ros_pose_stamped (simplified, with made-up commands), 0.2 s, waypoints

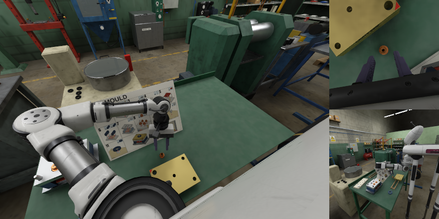R 482 -134 54, -37 17 -91, 41 91 1, 42. Base. Head -26 47. Camera 242 -35 606, 62 -30 -73, -43 -90 0
pose: {position: {x: 0.4824, y: -0.1337, z: 0.0544}, orientation: {x: -0.204, y: -0.957, z: -0.047, w: 0.201}}
gripper: {position: 0.0425}
base: {forward: 0.0000, left: 0.0000, turn_left: 0.000}
head: {pan: -0.448, tilt: 0.818}

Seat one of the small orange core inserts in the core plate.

pose: {position: {x: 0.4698, y: -0.1277, z: 0.0444}, orientation: {x: -0.204, y: -0.957, z: -0.047, w: 0.201}}
base: {forward: 0.0001, left: -0.0001, turn_left: 0.000}
